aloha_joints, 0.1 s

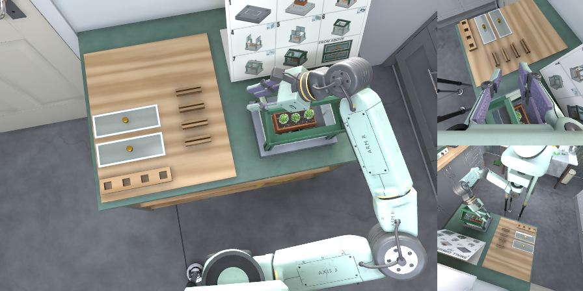R joints 88 109 -69 101 -33 82 -50, 643 -94 234, 15 63 -76, 96 -29 -5, 32. Torso joints 584. Base. Camera 354 26 1035, 22 -2 -98, -7 -100 1
[1.530, 1.908, -1.212, 1.755, -0.578, 1.435, -0.875, 0.27, 0.584, 0.000, 0.000, 0.000]

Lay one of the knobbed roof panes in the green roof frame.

[1.525, 1.914, -1.181, 1.919, -0.674, 1.271, -0.608, 0.27, 0.584, 0.000, 0.000, 0.000]
